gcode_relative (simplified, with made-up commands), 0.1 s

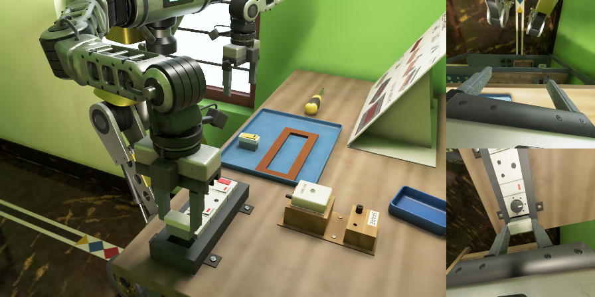R 548 -475 80, 0 -1 -100, 98 22 0, 44. L 280 59 56, 0 0 -100, 0 100 0, 110. Camera 870 -801 470, -51 69 -51, 79 61 2

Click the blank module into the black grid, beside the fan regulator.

T1 G91 G1 X0.0 Y-0.2 Z-4.5 A0.0 B0.0 C0.0 S33.7
